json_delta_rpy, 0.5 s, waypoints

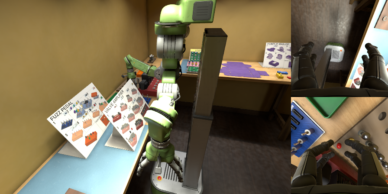R 495 -277 76, -2 0 -100, 75 -67 -1, 27, tips 18 -22 147, 18 21 146, -18 21 147, -18 -21 146. L 45 574 203, 0 0 -100, 99 12 0, 126, tips 18 74 147, 18 -74 147, -18 -74 147, -18 74 147. Base. Camera -24 904 722, 27 -81 -51, -96 -29 -4

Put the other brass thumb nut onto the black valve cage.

{"right": {"position": {"x": -1.6, "y": 4.0, "z": -12.5}, "rotation": {"roll": 0.5, "pitch": -0.8, "yaw": 2.3}, "grip": 0.22, "thumb": {"thumb_x": 0.0, "thumb_y": -0.2, "thumb_z": 0.1}, "index": {"index_x": 0.0, "index_y": 0.3, "index_z": 0.3}, "middle": {"middle_x": 0.0, "middle_y": 0.3, "middle_z": 0.1}, "ring": {"ring_x": 0.0, "ring_y": -0.3, "ring_z": 0.1}}, "left": {"position": {"x": 0.0, "y": -0.4, "z": 0.3}}}
